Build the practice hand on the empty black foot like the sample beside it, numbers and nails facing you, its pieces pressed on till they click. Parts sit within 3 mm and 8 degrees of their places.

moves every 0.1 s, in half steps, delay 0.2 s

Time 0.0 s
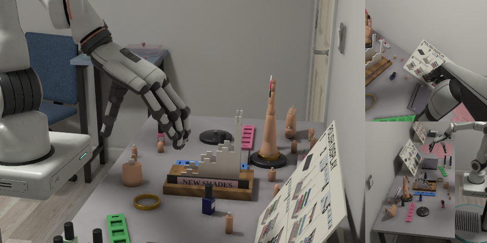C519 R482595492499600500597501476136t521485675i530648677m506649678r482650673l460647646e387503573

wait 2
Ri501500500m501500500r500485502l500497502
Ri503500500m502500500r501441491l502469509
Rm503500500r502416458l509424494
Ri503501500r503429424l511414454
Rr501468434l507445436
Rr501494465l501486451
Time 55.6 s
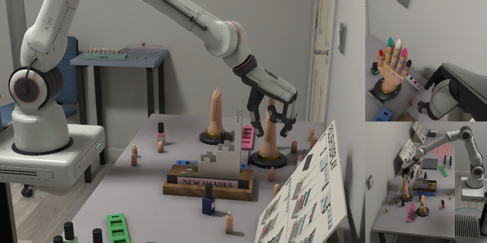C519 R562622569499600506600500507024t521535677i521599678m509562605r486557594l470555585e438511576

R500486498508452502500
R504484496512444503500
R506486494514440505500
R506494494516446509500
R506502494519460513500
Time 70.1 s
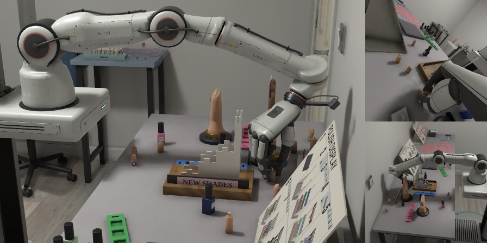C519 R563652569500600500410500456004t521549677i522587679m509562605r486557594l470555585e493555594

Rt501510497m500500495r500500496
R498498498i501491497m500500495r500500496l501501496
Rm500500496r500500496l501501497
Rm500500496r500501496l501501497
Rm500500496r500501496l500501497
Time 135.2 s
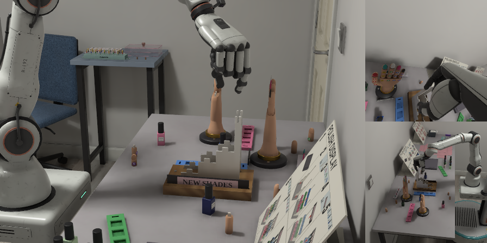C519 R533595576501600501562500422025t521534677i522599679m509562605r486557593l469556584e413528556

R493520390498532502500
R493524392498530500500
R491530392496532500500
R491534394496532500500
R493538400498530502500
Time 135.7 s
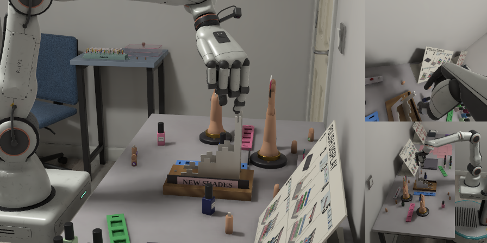C519 R532600550500600501539501408025t521534677i522599679m509562605r486557593l469556584e413528553

R493544400498528502500
R491548400498528500500
R491550404498528500500
R492556408498528500500
R494564412498526500500
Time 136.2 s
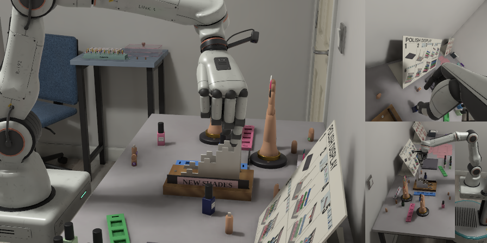C519 R529613521500600501511501401025t521534677i522599679m509562605r486557593l469556584e419529549

R494570426498522500500
R495582438498518500500
R496580458498512498500
R497566478498508498500
R498544492
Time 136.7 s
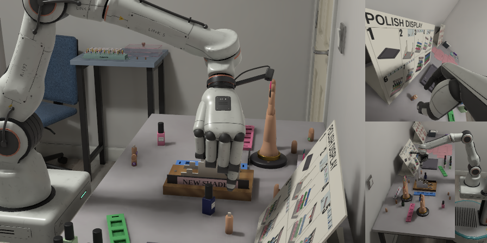C519 R528633503500600501492501400025t521534677i522599679m509562605r486557593l469556584e429533545

R500522498
hold
hold
hold
hold
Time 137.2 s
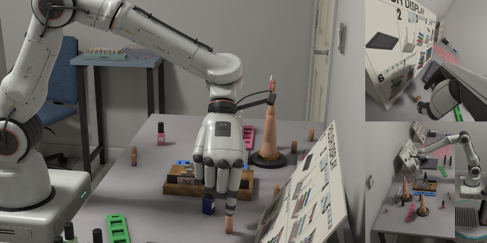C519 R528639502500600500491500400025t521534677i522599679m509562605r486557593l469556584e431534545

hold
hold
R498500502
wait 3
R496518498
R494538498500502500500
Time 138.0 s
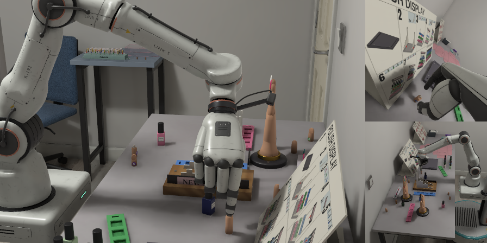C519 R528639502500600500491500400025t521534677i522599679m509562605r486557593l469556584e431534545

R494546498
R496538498
R498524498
R498510500
hold
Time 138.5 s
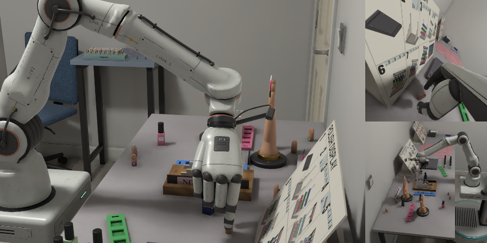C519 R528649502500600500490500401025t521534677i522599679m509562605r486557593l469556584e435536544

hold
hold
Rt500505500i499493500
R500498498
Rt500505500i500493499
Rt500504500i501492499
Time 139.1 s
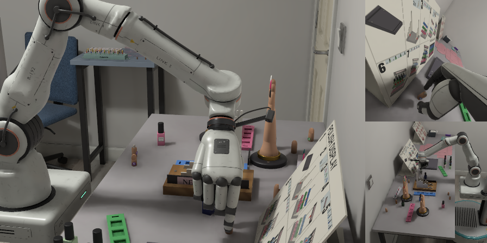C519 R528649502500600500490500401018t521538677i521593679m509562605r486557593l469556584e435536544

R498500500t500504500
Rt500504500
Rt500505500i500496500
Rt500505500i500496500
Rt500505500i500496500
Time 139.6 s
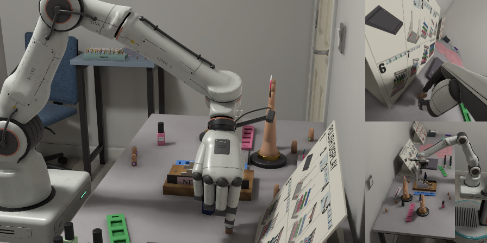C519 R528649502500600500490500401009t522544677i522586678m509562605r486557593l469556584e435536544

Rt499505500i500496500
Rt500502500i500499500
Rt500505498i501495498m500500498r500500499l501500499
Rt501508497i502492497m500499495r500500496l501501496
Rt501510497i502491497
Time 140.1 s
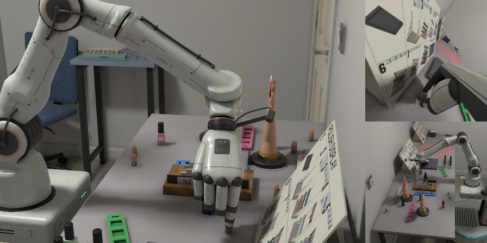C519 R528649502500600500490500401004t521548677i523583678m509562604r486557593l470556584e435536544

R498496500i501491497m500500495r500500496l501501496
R498480500m500500495r500500496l501501497
R498460500r500500496l501501497
R498434504500498500500m500500496r500501496l500501497
R498416510500496500500m500500496r500501496l500501497
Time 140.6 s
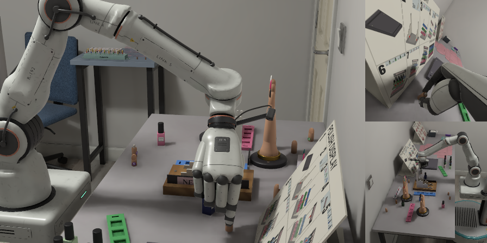C519 R528645502500600500490500401003t522548676i523582678m509562597r486557587l470558578e434535545

R497406526500492500500
R498410542500488500500m500500496r499501496l500501497
R499412558500482500500
R497422568500478502500m500501497r499501497l500501497
R498430578500474502500m500501497r500502498
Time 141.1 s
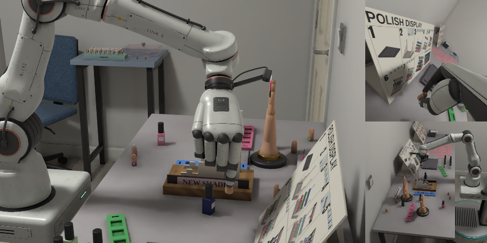C519 R528620512500600499501499400003t522548676i523582678m509562591r486559581l469559573e423531547

R500436582502474500500
R500440586502472500500
R498444586502472500500
R498448588502472502500
R498448590502472500500
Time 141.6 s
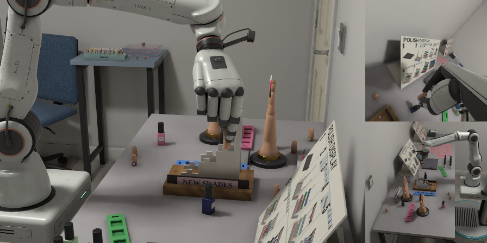C519 R528605533500600499523499403003t522548676i523582678m510563589r486560579l469560572e413528551

R499454594502470500500
R499458594502470500500
R501462598502468500500
R501470600502468500500
R499480600502468500500
